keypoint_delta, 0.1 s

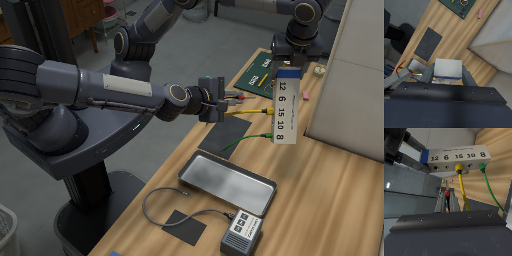R 121 567 718, 76 36 54, 1 82 -57, 10. L 249 517 752, 0 97 25, 100 1 -2, 59. Camera 815, 0 69 73, 100 0 0

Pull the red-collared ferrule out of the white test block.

R496503498499508494499491505 L529509497494502486512502497
